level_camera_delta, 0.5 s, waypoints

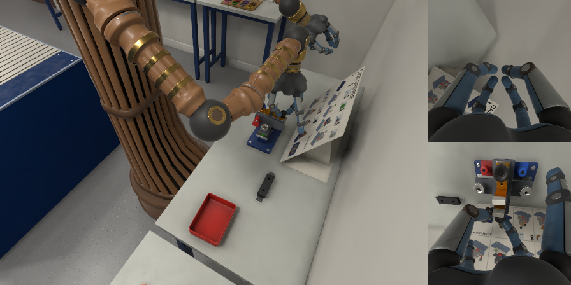R 275 686 710, 5 99 -15, 96 0 29, 19, tips 0 -20 178, 124 0 174, 0 19 179, -123 0 174. L 531 607 1054, 79 60 -8, 32 -29 90, 19, tips 0 19 179, 20 0 179, 0 -19 179, -19 0 179. Base. Camera 845, 0 78 63, 100 0 0

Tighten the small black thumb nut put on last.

R501500500508433506507t500497500i504500498m500504500r500500501 L500500500t500501500i500501500m500500500r500500500 B500500500
